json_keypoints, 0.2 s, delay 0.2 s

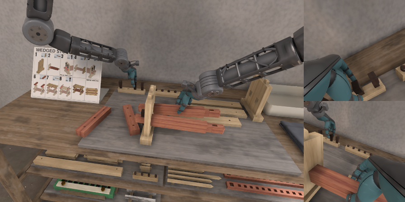R 169 -171 121, -11 31 -94, 94 34 0, 25, tips 15 27 124, 23 67 125, 6 67 125, -10 43 56. L 369 166 86, 5 -16 -99, -96 -29 -1, 22, tips 15 -21 124, 15 -73 125, 6 -43 74, -10 -40 66. Base. Camera -471 -298 544, 79 32 -52, 40 -92 4
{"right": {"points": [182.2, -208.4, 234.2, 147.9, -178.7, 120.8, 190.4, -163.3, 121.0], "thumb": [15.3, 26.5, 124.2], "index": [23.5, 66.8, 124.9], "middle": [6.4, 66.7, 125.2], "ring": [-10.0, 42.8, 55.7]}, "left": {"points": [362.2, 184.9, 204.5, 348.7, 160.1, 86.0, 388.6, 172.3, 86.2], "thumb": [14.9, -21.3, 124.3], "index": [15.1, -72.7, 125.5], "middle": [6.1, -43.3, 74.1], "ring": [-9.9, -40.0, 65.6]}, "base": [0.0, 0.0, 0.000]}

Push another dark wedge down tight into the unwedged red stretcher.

{"right": {"points": [182.5, -208.9, 235.3, 155.2, -176.6, 121.9, 183.6, -166.3, 122.1], "thumb": [16.8, 41.6, 120.2], "index": [22.5, 57.9, 122.3], "middle": [6.1, 60.8, 123.2]}, "left": {"points": [362.4, 184.2, 181.6, 354.1, 160.9, 63.2, 384.0, 170.0, 63.4], "thumb": [15.0, -28.6, 124.3], "index": [15.2, -63.5, 125.6], "middle": [5.7, -43.5, 73.7], "ring": [-9.9, -40.4, 65.4]}}
